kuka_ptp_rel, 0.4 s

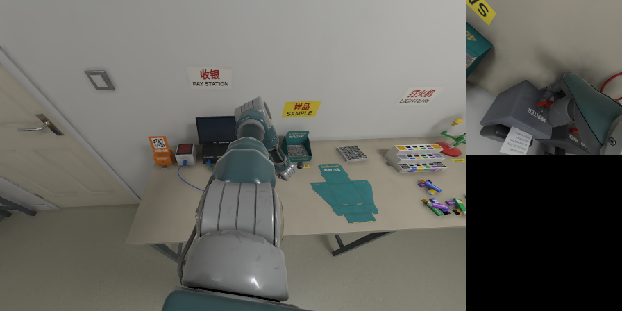R joints -4 83 -117 84 -42 -67 36, -51 -692 865, 41 -91 -10, 4 13 -99, 0, tips 13 43 121, 16 60 126, 7 45 63, -10 43 56, -22 42 50. Torso joints 824. Base. Head -83 48. Camera 57 -82 1544, 8 -67 -74, -99 -12 0

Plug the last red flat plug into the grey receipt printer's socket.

PTP_REL {A1 0.14, A2 0.05, A3 0.13, A4 2.17, A5 2.12, A6 -0.68, A7 -4.09}
SET_thumb({thumb_x -0.7, thumb_y -5.8, thumb_z 3.5})
SET_index({index_x -1.3, index_y 5.6, index_z 3.7})
SET_base({forward 0.1, left -0.3, turn_left 0.05})
